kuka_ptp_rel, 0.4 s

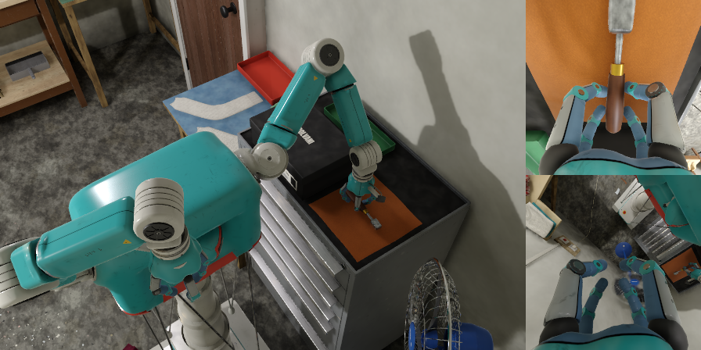R joints 144 43 -87 65 141 -116 -28, 340 -96 1502, 0 0 -100, 0 100 0, 28, tips 0 -21 123, 21 0 123, 0 21 123, -21 0 123. L joints 59 136 -106 135 -91 45 -40, 133 541 1006, 0 1 -100, 67 -74 0, 38, tips 0 27 123, 18 0 122, 0 -25 121, -28 0 122. Torso joints 558. Base. Camera 769 -190 2277, -54 33 -77, 57 82 -4

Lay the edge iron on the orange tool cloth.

R: PTP_REL {A1 0.04, A2 0.11, A3 0.02, A4 0.16, A5 0.04, A6 0.03, A7 0.07}
R: GRIP(28.4)
L: PTP_REL {A1 -1.27, A2 -3.83, A3 -2.67, A4 -1.01, A5 -4.39, A6 -3.77, A7 3.98}
L: GRIP(35.0)
